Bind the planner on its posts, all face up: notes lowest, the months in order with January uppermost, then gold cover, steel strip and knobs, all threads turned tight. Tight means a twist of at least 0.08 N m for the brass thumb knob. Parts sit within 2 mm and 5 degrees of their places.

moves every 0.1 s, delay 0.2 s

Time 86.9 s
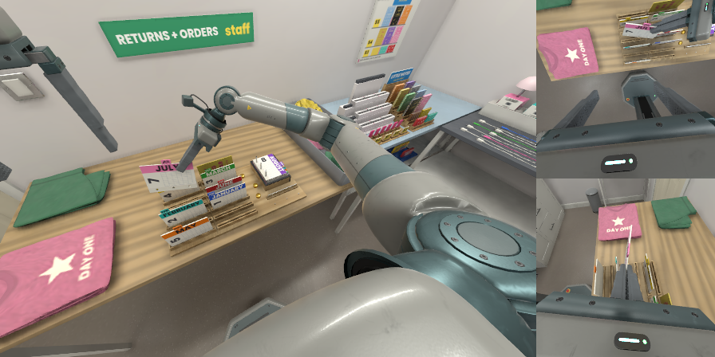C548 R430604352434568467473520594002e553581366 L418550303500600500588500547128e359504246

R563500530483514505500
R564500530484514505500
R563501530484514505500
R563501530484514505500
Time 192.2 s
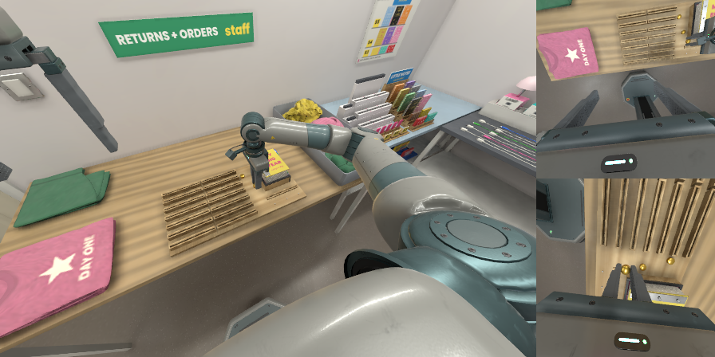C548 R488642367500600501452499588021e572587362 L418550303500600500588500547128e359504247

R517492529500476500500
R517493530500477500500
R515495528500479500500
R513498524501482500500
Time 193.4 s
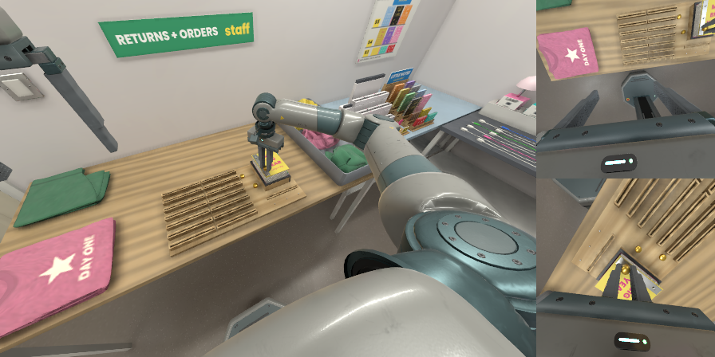C548 R497637384500600500415500553021e579579363 L418550303500600500588500547128e358504246

R500502498499499500500
R501504498
R501506498
R500506498
R500506499500504500500
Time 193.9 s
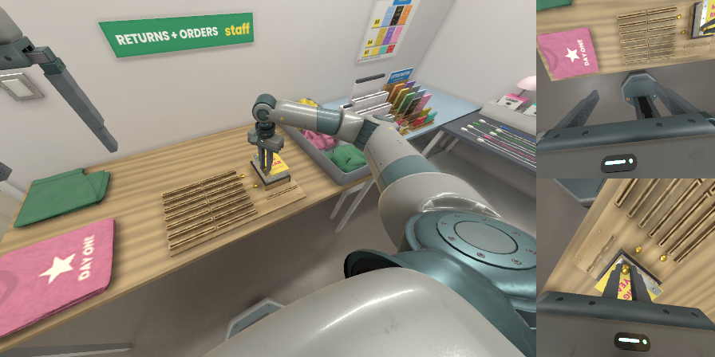C548 R497638384500600500415500552021e579579363 L418550303500600500588500547128e358504246

R501505498500523500500
R501503498500545500500
R501501498500562500500
R501501498500570500500
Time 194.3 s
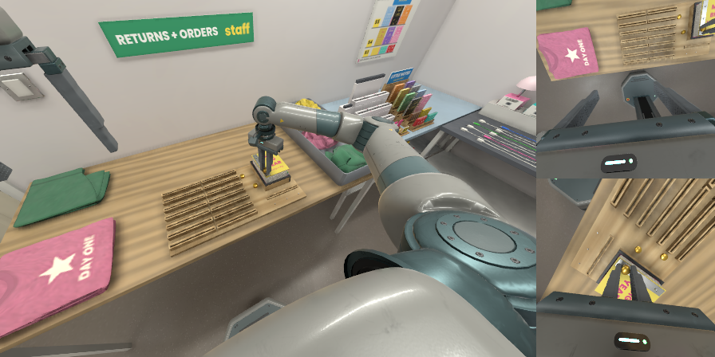C548 R497640384500600500421500561021e579580362 L418550303500600500588500547128e358504246

R501501498500572500500
R501501498500573499500
R501501498499573499500
R501501498499574499500
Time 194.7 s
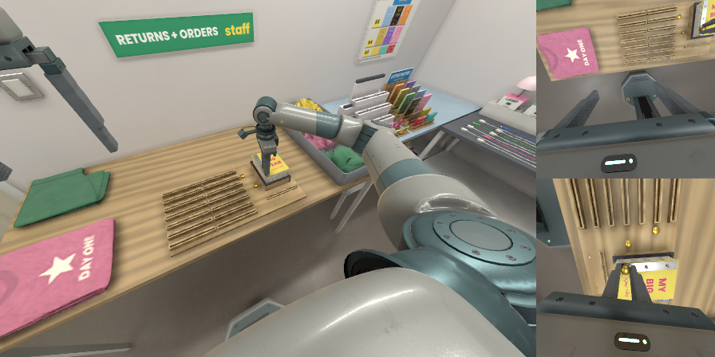C548 R497640384499600500484500599021e579583362 L418550303500600500588500547128e359504246

R501501498500574500500
R501501498500574500500
R501501498500574500500
R501501497499574500500
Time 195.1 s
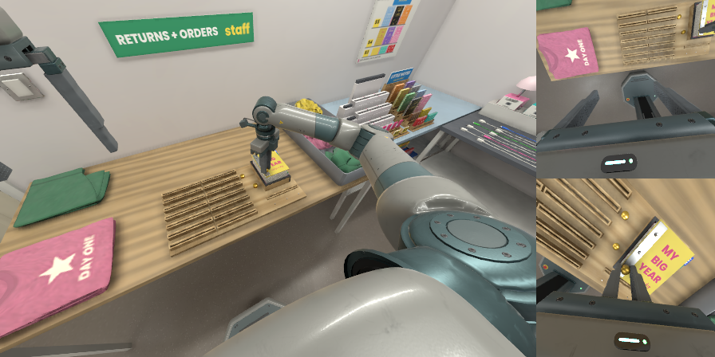C548 R497640384499600501568500573021e577587361 L418550303500600500588500547128e359504246

R501501497499573500500
R501501497499573500500
R501501497499573499500
R501501497499574499500
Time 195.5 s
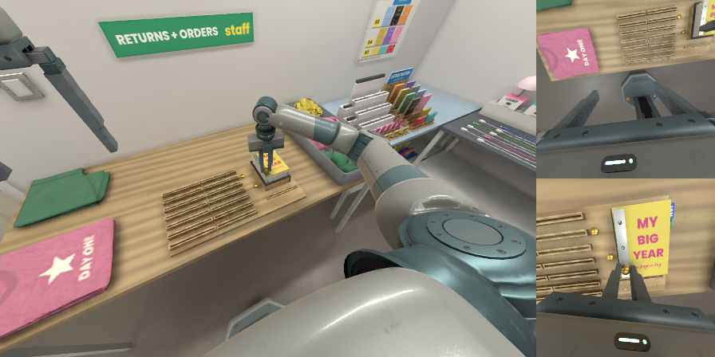C548 R497640385499600500599501511021e577590360 L418550303500600500588500547128e359504246

R501501497499574499500
R501501497500574500500
R501501497500573500500
R501501497499570500500
